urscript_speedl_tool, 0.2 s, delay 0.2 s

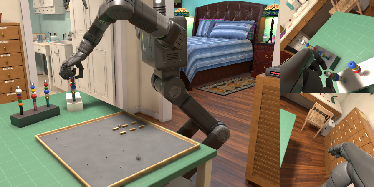R -382 -56 1679, 0 100 0, -97 0 -26, 96, tips 15 -12 123, 21 106 124, 4 106 125, -13 107 122, -28 104 102. L -314 281 1197, 0 100 0, 91 0 42, 11, tips 18 -28 107, 17 -66 108, 7 -44 74, -10 -40 66, -21 -39 59. Base. Camera 423, 0 28 96, 100 1 0

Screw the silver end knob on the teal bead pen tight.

speedl(in_tool([0.000, 0.000, 0.000, 0.00, 0.00, 0.00]), a=5) # right
rq_move(0) # right
set_thumb([0.000, 0.000, 0.000]) # right
set_index([0.000, 0.000, 0.000]) # right
set_middle([0.000, 0.000, 0.000]) # right
set_ring([0.000, 0.000, 0.000]) # right
set_little([0.000, 0.000, 0.000]) # right
speedl(in_tool([0.001, 0.002, 0.000, -0.03, 0.00, -0.27]), a=5) # left
rq_move(225) # left
set_thumb([0.000, 0.000, 0.000]) # left
set_index([0.000, 0.000, 0.000]) # left
set_middle([0.000, 0.000, 0.000]) # left
set_ring([0.000, 0.000, 0.000]) # left
set_little([0.000, 0.000, 0.000]) # left
set_base([0.000, 0.000, 0.00])
